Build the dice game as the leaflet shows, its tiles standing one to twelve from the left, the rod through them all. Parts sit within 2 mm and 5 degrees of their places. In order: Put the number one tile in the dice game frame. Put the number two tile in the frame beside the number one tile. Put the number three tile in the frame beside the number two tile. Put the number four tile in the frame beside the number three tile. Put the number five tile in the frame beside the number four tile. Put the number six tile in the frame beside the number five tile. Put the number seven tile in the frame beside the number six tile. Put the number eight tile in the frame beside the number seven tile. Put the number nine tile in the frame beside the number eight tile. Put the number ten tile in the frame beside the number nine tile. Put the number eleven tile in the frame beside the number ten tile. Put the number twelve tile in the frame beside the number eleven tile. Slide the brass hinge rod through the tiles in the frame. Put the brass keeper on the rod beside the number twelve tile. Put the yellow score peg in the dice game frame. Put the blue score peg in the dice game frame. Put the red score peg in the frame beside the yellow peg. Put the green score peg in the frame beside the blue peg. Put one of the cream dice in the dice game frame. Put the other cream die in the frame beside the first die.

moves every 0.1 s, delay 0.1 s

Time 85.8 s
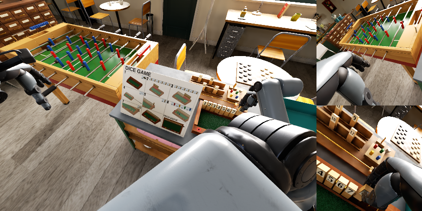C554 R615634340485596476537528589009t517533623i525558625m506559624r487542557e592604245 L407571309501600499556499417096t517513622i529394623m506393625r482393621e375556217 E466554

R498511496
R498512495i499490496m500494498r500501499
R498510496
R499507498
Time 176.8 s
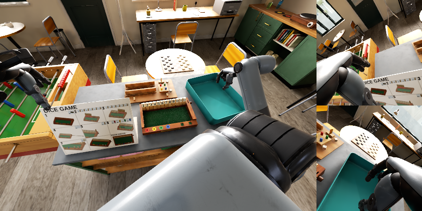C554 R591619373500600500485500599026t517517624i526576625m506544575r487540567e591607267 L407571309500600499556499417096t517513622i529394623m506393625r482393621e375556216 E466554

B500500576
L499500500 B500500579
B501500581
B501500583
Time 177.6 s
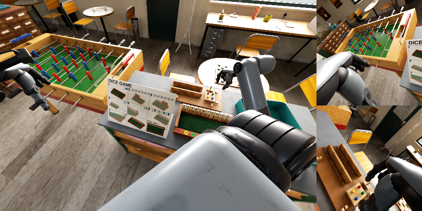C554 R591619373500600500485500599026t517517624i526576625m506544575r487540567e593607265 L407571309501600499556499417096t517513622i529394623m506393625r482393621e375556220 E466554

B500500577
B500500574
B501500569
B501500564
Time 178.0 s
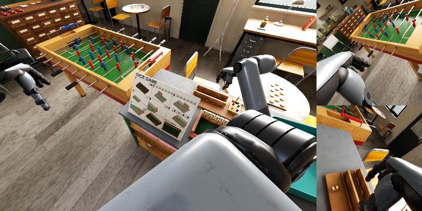C554 R591619373500600500485500599026t517517624i526576625m506544575r487540567e591607268 L407571309501600499556499417096t517513622i529394623m506393625r482393621e375556216 E466554

B500500558
L501500501 B500500552
R501500499 B500500545
B500500537
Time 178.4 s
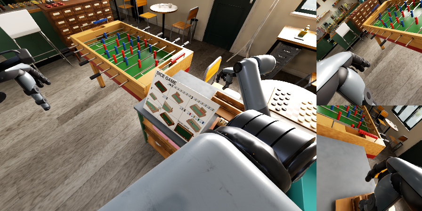C554 R591619373500600500485500599026t517517624i526576625m506544575r487540567e591607268 L407571309501600499556499417096t517513622i529394623m506393625r482393621e376556216 E466554

B500500530
R501500500 B501500522
B501500514
R502500500 L501500501 B500500506
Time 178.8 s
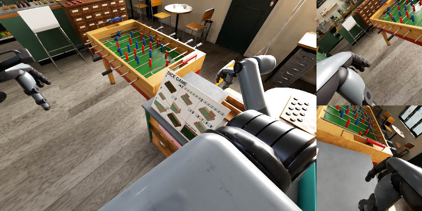C554 R591619373500600500485500599026t517517624i526576625m506544575r487540567e592607267 L407571309501600499556499417096t517513622i529394623m506393625r482393621e375556217 E466554

B494500504
B482500510
B469500520
R502498495 B458499529
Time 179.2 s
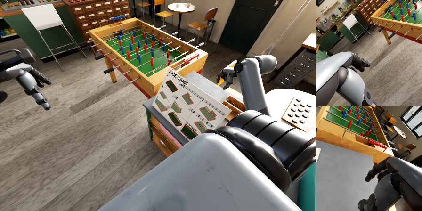C554 R592620372500600499485501599026t517517624i526576625m506544575r487540567e592607265 L407572309501600499556498417096t517513622i529394623m506393625r482393621e376556215 E466554

R501497494 B449498535
L501498495 B443498539
R500500499 B439498539
B438498539
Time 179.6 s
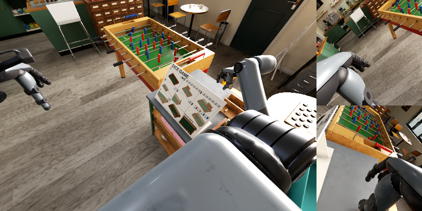C554 R591619373500600500485500599026t517517624i526576625m506544575r487540567e592607268 L407571309501600499556499417096t517513622i529394623m506393625r482393621e376556217 E466554

B440498539
B445498535
B453498530
B464499522
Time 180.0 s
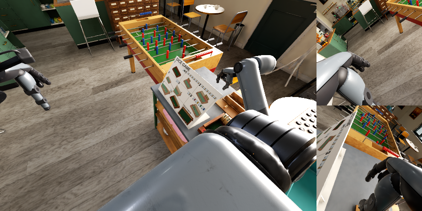C554 R591619373500600500485500599026t517517624i526576625m506544575r487540567e590607270 L407571309500600500556499417096t517513622i529394623m506393625r482393621e373556221 E466554

L498502505 B476499514
R500502504 B489500505
L499502506 B497500496
B500500484
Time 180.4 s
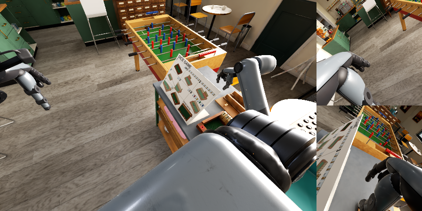C554 R591619373500600500485500599026t517517624i526576625m506544575r487540567e591607268 L407571309500600500556500417096t517513622i529394623m506393625r482393621e375556217 E466554

B500500472
R502500498 B499500461
L503498498 B498500451
B498500442
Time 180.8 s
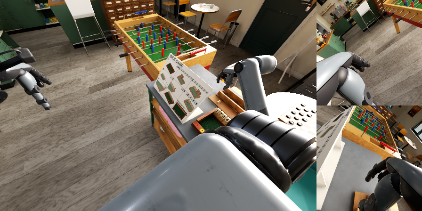C554 R592619372500600500485500599026t517517624i526576625m506544575r487540567e591607269 L407571309501600499556499417096t517513622i529394623m506393625r482393621e376556215 E466554

R501500500 L501500501 B498500435
L500501502 B498500429
R500500500 B498500425
R501500499500501500500 B498500422
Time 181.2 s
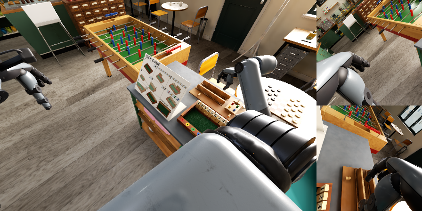C554 R592619372500600500485500599026t517517624i526576625m506544575r487540567e592607267 L408571310501600499556499417096t517513622i529394623m506393625r482393621e376556217 E466554

B497500422
B497500423
B497500427
B498500433
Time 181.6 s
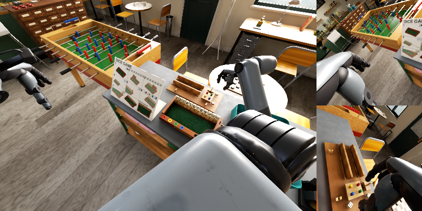C554 R592619372500600500486500599026t517517624i526576625m506544575r487540567e590607269 L408571310500600499556499417096t517513622i529394623m506393625r482393621e375556214 E466554

B498500440
B498500448
R499499500 B499500458
R499499500 B499500470
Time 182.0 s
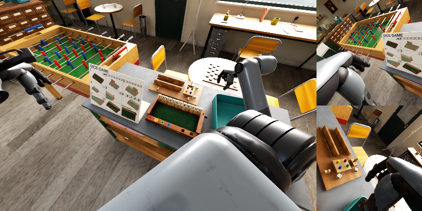C554 R592619372500600500486500599026t517517624i526576625m506544575r487540567e590607268 L408571310500600499556499417096t517513622i529394623m506393625r482393621e375556215 E466554

L499500499 B499500482
R498500500500499500500 L498500499 B500500493
R498499500 L498500498
L498500499
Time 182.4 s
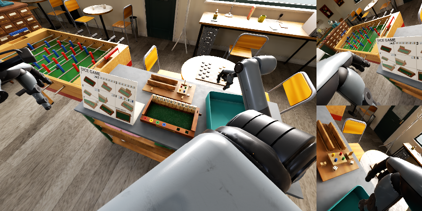C554 R592619372500600500485500599026t517517624i526576625m506544575r487540567e591607267 L407571309500600499556499417096t517513622i529394623m506393625r482393621e375556217 E466554

hold
hold
hold
R495504509500503500500
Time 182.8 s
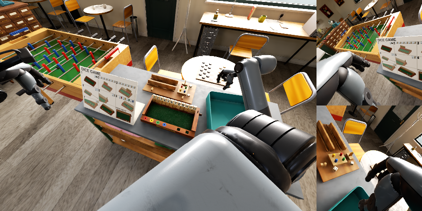C554 R591619372500600500485500599026t517517624i526576625m506544575r487540567e591607267 L407571309500600499556499417096t517513622i529394623m506393625r482393621e375556217 E466554

R488510519500507500500
R482516530500511500500
R477520538500513499500
R474521542500515499500
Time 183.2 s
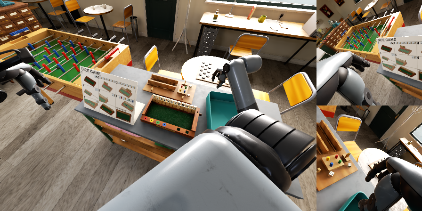C554 R585625384499600499500501600026t517517624i526576625m506544575r487540567e587609277 L407571309500600499556499417096t517513622i529394623m506393625r482393621e375556217 E466554

R474522543501516500500
R474522543501515500500
R473522543501515499500
R473523543501516499500
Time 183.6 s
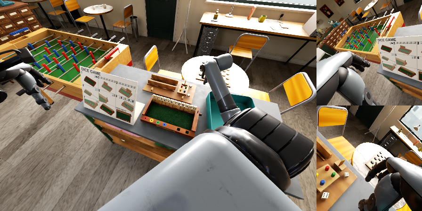C554 R573635403499600499523501597026t517517624i526576625m506544575r487540567e576611293 L407571309500600499556499417096t517513622i529394623m506393625r482393621e375556217 E466554

R473523543501516499500
R473523543501515499500
R473523542501515499500
R476526538501514500500
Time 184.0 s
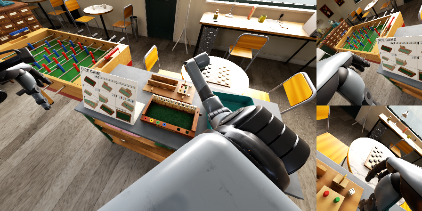C554 R562645422500600499545501589026t517517624i526576625m506544575r487540567e561607311 L407571309500600499556499417096t517513622i529394623m506393625r482393621e375556217 E466554

R479529531501512500500
R487528519501507499500
R494522508501503499500
R499513501
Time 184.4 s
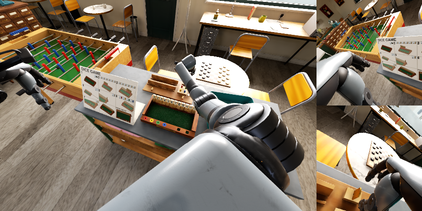C554 R557655431500600499555500583026t517517624i526576625m506544575r487540567e551602320 L407571309501600499556499417096t517513622i529394623m506393625r482393621e376556216 E466554

hold
hold
hold
R499506500499501498500t500503500i500498500
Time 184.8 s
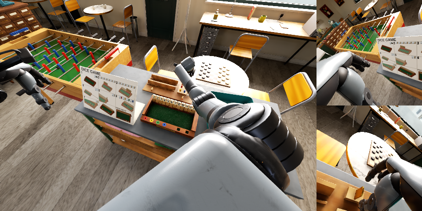C554 R556657432500600500555500583026t517517624i526576625m506544575r487540567e549601321 L407571309500600499556499417096t517513622i529394623m506393625r482393621e375556217 E466554

R499511501498502496500t500509500i499492500
R499513501498502495500t500512500i499489500
R500511501499501495500t500512500i499489500
R500508500499501496500t500511500i499488500
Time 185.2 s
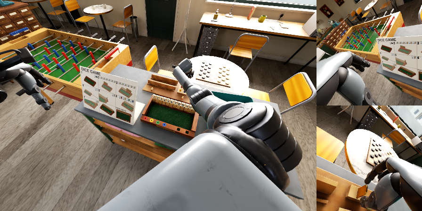C554 R556662432506600498558499582012t517526624i525567625m506544575r487540567e546599323 L407571309500600499556499417096t517513622i529394623m506393625r482393621e375556217 E466554

R500505500t501503499i500496499
R500503499t501508497i499490496m500500497r500500497
Rt503516494i499484493
Rm500500497r500500497
